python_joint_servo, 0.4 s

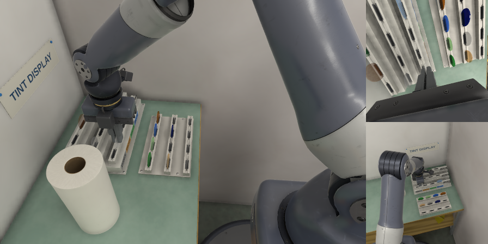R joints 27 50 82 0 49 -116, 497 -222 88, -1 0 -100, -100 1 1, 2. Torso joints 486. Base. Camera 317 182 563, 2 -71 -71, -100 -6 3
arm.servo_j([0.470, 0.870, 1.424, -0.005, 0.855, -2.027])
arm.gripper.move(0.002)
torso.move(0.486)
base.move(0.000, 0.000, 0.000)

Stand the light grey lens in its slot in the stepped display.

arm.servo_j([0.435, 0.908, 1.405, 0.002, 0.833, -1.996])
arm.gripper.move(0.000)
